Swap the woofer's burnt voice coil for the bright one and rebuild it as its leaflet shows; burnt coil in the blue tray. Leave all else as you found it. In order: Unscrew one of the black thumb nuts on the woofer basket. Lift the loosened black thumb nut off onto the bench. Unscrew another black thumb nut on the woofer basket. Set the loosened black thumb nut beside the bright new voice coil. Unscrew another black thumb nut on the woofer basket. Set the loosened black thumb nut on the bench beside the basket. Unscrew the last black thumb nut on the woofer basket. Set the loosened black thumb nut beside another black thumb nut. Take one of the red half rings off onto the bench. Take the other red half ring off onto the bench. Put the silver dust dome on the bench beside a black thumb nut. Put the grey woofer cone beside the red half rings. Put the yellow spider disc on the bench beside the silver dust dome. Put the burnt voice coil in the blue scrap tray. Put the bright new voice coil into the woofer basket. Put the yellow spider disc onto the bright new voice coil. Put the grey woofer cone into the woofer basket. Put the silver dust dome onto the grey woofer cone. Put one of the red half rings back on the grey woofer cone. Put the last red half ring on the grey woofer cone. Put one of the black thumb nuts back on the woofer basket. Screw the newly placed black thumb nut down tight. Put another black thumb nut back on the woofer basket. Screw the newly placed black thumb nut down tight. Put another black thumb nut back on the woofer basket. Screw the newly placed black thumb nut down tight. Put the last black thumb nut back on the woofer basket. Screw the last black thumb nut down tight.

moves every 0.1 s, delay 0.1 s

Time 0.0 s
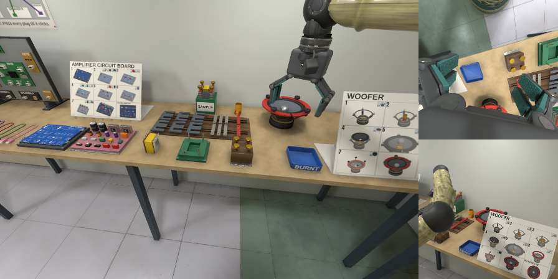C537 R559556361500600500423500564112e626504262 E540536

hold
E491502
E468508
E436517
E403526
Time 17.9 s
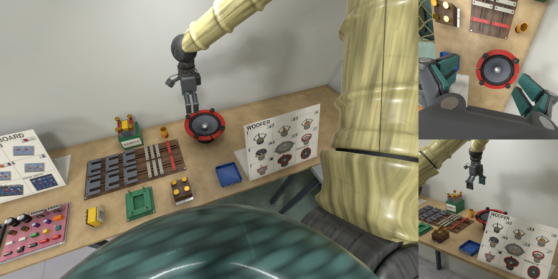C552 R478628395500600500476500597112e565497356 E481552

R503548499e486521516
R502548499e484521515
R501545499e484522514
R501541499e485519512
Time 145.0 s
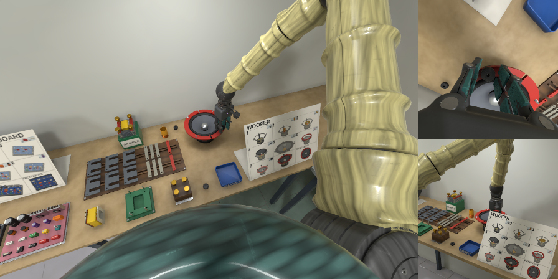C552 R516677407500600500415500447037e571520368 E481552

R499499500500554500500
R499500500500554500500e465487497
R499500499500555500500
R500499499500554500500
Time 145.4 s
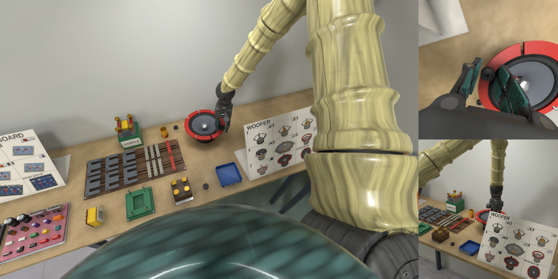C552 R516677407500600500404500528037e556514366 E481552

R500499500500554500500e468492495
R499499500500554500500
R499500500500552500500
R500500500500547500500e475497496
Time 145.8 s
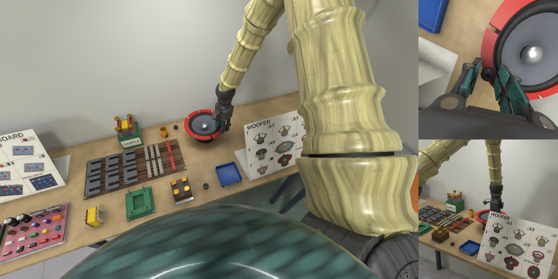C552 R516677407500600500456500590037e541510364 E481552

R500500499500531500482
R500499499500496500500
R500499500500465500500
R500500500500450500500e529504505
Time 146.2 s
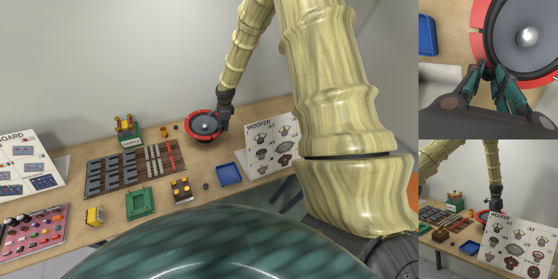C552 R516677407500600500475500597024e536509363 E481552

R500500500500446500500
R500500500500445500494e535507505
R500500500500445500500
R500500501500445500500e538511505
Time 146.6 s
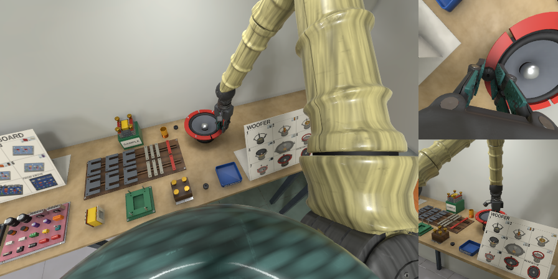C552 R516677406500600500412500548023e548511365 E481552

R499500501500445500500
R499500501500445500500e539516504
R499500501500446500500
R500500500500446500500e536517502
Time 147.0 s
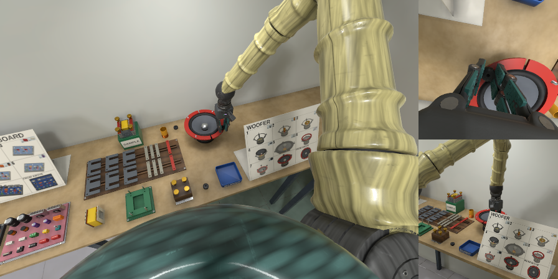C552 R516677406500600500406500467023e564516367 E481552

R500500500500446500500
R500500500500446501500e531518501
R499500500500446500500e530518500
R499500500500446500500
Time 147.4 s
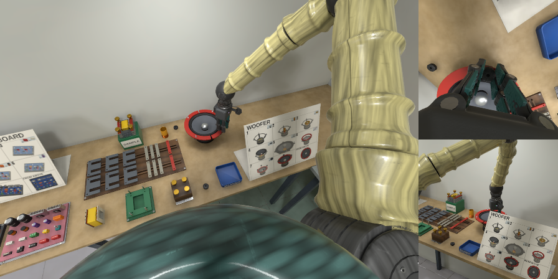C552 R516677406500600500461500408023e578524368 E481552

R499500500499448500500
R499500500500449500500e518515500
R500500500500449500500
R500500500499452500500
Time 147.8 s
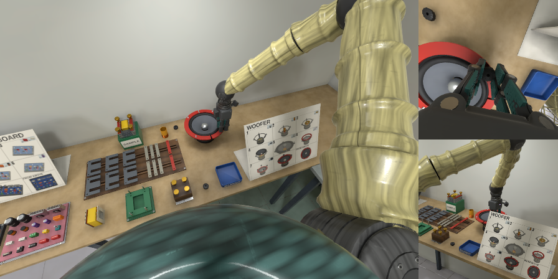C552 R516677407500600500539500408023e587530368 E481552

R500500500500460500500e512510499
R500500500500477500500
R500500500500492500500
hold
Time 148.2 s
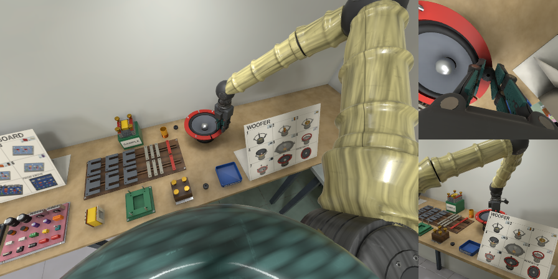C552 R516677407500600500577500436023e592534368 E481552

hold
R500500500500521500514
R500500500500541500500e489491501
R499500500500549500500
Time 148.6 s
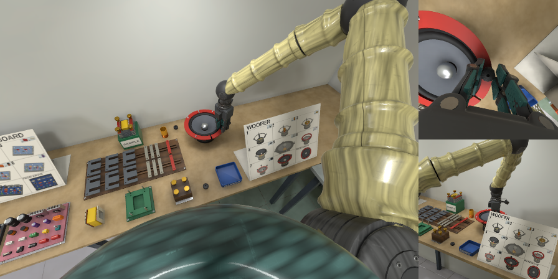C552 R516677407500600500555500417038e589532368 E481552

R499499499500551500500e485488501
R499499499500552500500
R500500499500552500500e482486500
R499500500500552500500
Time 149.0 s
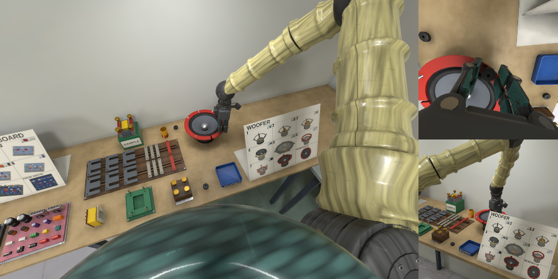C552 R516677407500600500479500402037e582527368 E481552

R499500499500554500500e477485500
R499499499500555500500
R500499499500554500500
R500499500500554500500e470484498
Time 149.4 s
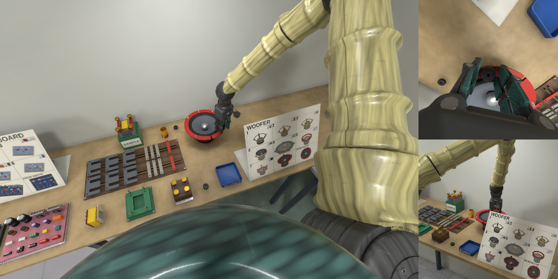C552 R515677407500600500420500440037e574522368 E481552

R499499500500555500500
R499499500500555500500
R499500499500554500500e466487496
R500500499500554500500
